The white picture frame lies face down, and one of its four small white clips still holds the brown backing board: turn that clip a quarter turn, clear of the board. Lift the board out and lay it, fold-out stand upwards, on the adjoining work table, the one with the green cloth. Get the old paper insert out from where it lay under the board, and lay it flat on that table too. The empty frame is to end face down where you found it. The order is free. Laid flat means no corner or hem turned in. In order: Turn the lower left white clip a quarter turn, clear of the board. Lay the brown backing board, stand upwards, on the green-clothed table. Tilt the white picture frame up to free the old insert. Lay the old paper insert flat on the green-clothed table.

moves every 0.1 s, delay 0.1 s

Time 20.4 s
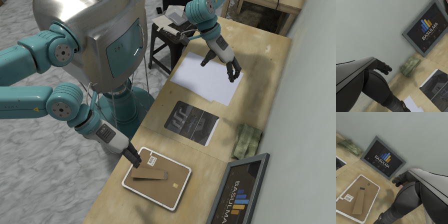C561 R468666308500600500583500444096t515488623i521606624m504606625e374616322 L545670383500600500417500556096t515512623i521394624m504394625e553636463

hold
Lt507496501i500497499m500499500
Lt537473501i501491496m500491499
Lt558443487i503475486m500478495
Lt552417467i505469479m500461482
Lt513410452i505469475m500463479
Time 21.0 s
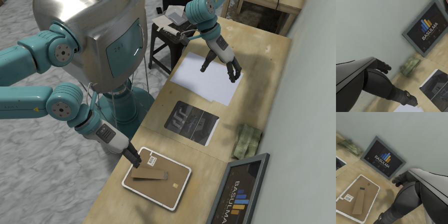C561 R468666308500600500583500444096t515488623i521606624m504606625e374616322 L545670383500600500417500556084t562479621i523380618m504379623e553636463

Lt488434462m500479487
Li501497496m500492493
Lt489489494i500501501m500501500
Lt493502506i501509509m500529517
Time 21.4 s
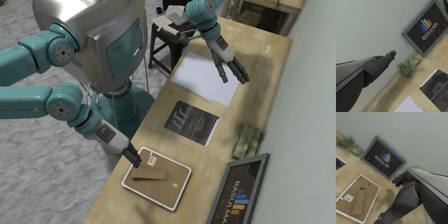C561 R468666308500600500583500444096t515488623i521606624m504606625e374616322 L545670383500600500417500556030t561400576i526359600m504350606e553636463

Lt490510513i502518515m501585512
Lt482517516i503522517m501606471
Lt477516512i502519512m501579443
Lt481511506i501511506m501531446
